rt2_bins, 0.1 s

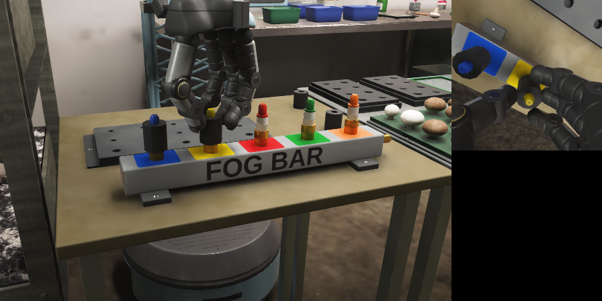R 828 -165 109, 1 0 -100, -51 86 -1, 27, tips 0 -23 175, 30 13 175, 0 27 178, -30 12 175. Camera 1384 -298 293, -89 25 -39, 27 96 0

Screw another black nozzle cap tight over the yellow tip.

0 128 128 128 129 128 94 235 128 126 129 128 129 128 128 129 128 128 129 128
